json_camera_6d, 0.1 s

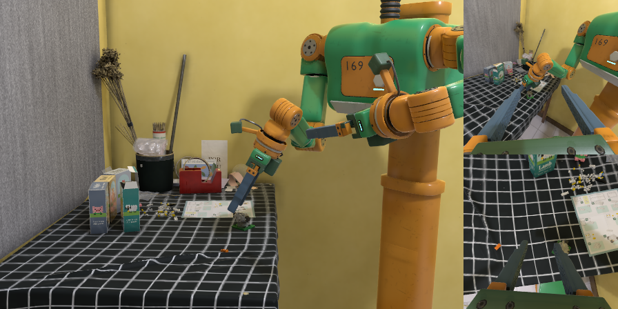R 12 108 1119, -45 85 28, 28 -16 95, 50. L 180 -51 886, -39 4 92, 87 -32 38, 80. Camera 378, 0 -98 -18
{"right": {"position": [0.012, 0.108, 1.119], "rotation": [-0.849, -0.503, 0.161, 0.277, -0.163, 0.947], "gripper": 0.050}, "left": {"position": [0.180, -0.051, 0.886], "rotation": [-0.311, -0.946, -0.090, 0.867, -0.322, 0.381], "gripper": 0.080}}

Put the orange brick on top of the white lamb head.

{"right": {"position": [0.007, 0.112, 1.099], "rotation": [-0.877, -0.479, 0.027, 0.123, -0.171, 0.978], "gripper": 0.050}, "left": {"position": [0.180, -0.051, 0.886], "rotation": [-0.311, -0.946, -0.089, 0.867, -0.321, 0.382], "gripper": 0.080}}
